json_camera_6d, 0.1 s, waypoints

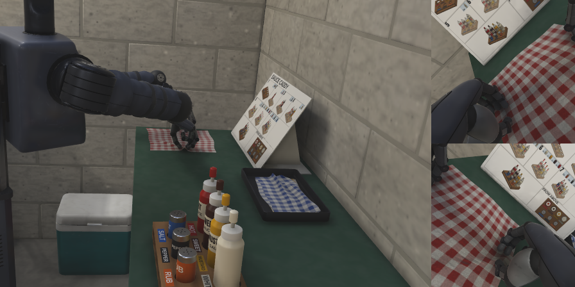R -120 10 1750, -7 94 33, 96 -2 26, 15, tips 16 36 120, 23 66 123, 6 66 122, -10 40 63, -22 39 57. L -140 -59 1942, -6 94 33, -100 -6 -3, 19, tips 16 -35 121, 21 -66 123, 4 -72 124, -13 -73 122, -28 -75 110. Base. Camera 605, 9 -94 -33
{"right": {"position": [-0.120, 0.010, 1.750], "rotation": [-0.253, -0.340, 0.906, 0.965, -0.022, 0.262], "gripper": 0.015, "thumb": [0.016, 0.036, 0.120], "index": [0.023, 0.066, 0.123], "middle": [0.006, 0.066, 0.122], "ring": [-0.010, 0.040, 0.063], "little": [-0.022, 0.039, 0.057]}, "left": {"position": [-0.140, -0.059, 1.942], "rotation": [0.010, 0.330, -0.944, -0.998, -0.057, -0.030], "gripper": 0.019, "thumb": [0.016, -0.035, 0.121], "index": [0.021, -0.066, 0.123], "middle": [0.004, -0.072, 0.124], "ring": [-0.013, -0.073, 0.122], "little": [-0.028, -0.075, 0.110]}, "base": [0.000, 0.000, 0.000]}

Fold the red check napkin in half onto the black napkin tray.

{"right": {"position": [-0.119, 0.013, 1.752], "rotation": [-0.257, -0.336, 0.906, 0.964, -0.028, 0.263], "gripper": 0.000, "thumb": [0.018, 0.052, 0.115], "index": [0.022, 0.060, 0.121], "middle": [0.006, 0.060, 0.120], "ring": [-0.010, 0.040, 0.061], "little": [-0.021, 0.040, 0.056]}, "left": {"position": [-0.140, -0.057, 1.944], "rotation": [0.010, 0.327, -0.945, -0.998, -0.056, -0.030], "gripper": 0.043, "thumb": [0.015, -0.017, 0.124], "index": [0.021, -0.076, 0.125], "middle": [0.004, -0.076, 0.125], "ring": [-0.013, -0.076, 0.121], "little": [-0.028, -0.078, 0.109]}, "base": [0.000, 0.000, 0.000]}
